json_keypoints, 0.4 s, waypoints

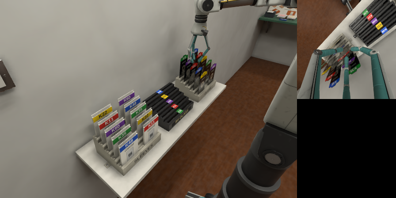R 468 -441 264, -4 0 -100, 96 29 -4, 31, tips 0 -20 200, 20 12 200, -20 11 200. Base. Camera 65 448 698, 51 -61 -60, -76 -65 0
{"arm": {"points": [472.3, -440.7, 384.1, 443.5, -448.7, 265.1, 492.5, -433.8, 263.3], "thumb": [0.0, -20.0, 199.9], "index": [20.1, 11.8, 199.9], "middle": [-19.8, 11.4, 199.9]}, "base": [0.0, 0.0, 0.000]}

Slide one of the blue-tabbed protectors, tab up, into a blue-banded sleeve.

{"arm": {"points": [465.1, -487.8, 363.3, 440.2, -488.0, 244.3, 478.9, -488.0, 242.5], "thumb": [0.0, -17.5, 198.8], "index": [14.5, 8.2, 199.9], "middle": [-15.2, 8.8, 199.9]}, "base": [0.0, 0.1, 0.000]}
